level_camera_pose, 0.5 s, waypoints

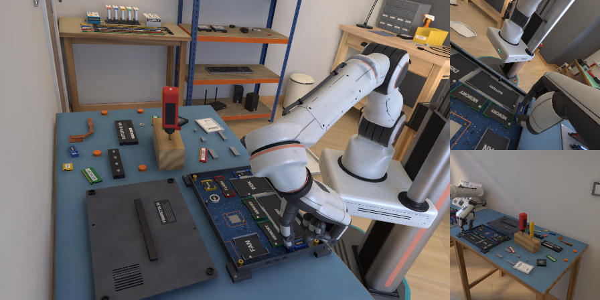R 229 506 490, 1 100 0, 92 0 38, 11, tips 21 45 176, 22 93 178, 9 62 94, -14 59 85, -30 57 77. Base. Camera 1345, 7 52 85, 99 -13 0
R557626373501600500592500538011t500500500i500500500m500500500r500500500l500500500 B500500500

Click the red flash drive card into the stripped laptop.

R557620373500600500592500538021t500491501i499503501m499499511r500499508l500499508
